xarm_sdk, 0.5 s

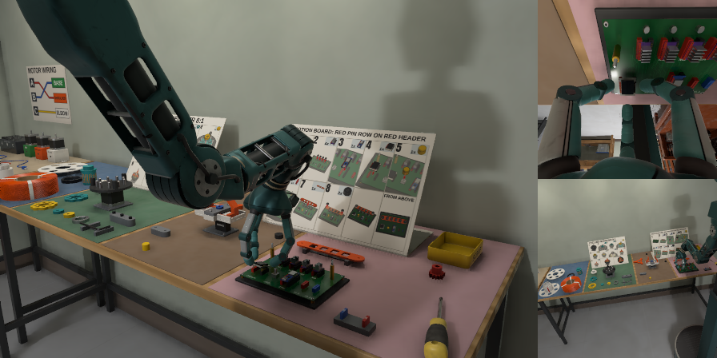R 496 22 46, -27 2 -96, -56 -81 14, 43, tips 0 -30 152, 26 15 152, -26 15 152. Base. Camera -184 -436 414, 82 52 -24, 53 -85 -2
arm.set_servo_cartesian([495.7, 22.3, 46.5, 171.7, 13.7, -36.6])
arm.set_gripper_position(249)
arm.move_thumb(0.0, -30.4, 152.2)
arm.move_index(25.6, 14.8, 152.2)
arm.move_middle(-26.0, 15.0, 152.3)
base.move(0.0, 0.0, 0.0)

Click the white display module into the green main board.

arm.set_servo_cartesian([492.5, 23.3, 34.4, 171.8, 13.7, -36.6])
arm.move_thumb(0.0, -30.0, 152.9)
arm.move_index(26.2, 14.9, 152.9)
arm.move_middle(-25.5, 15.1, 153.0)
base.move(0.1, 0.0, 0.0)
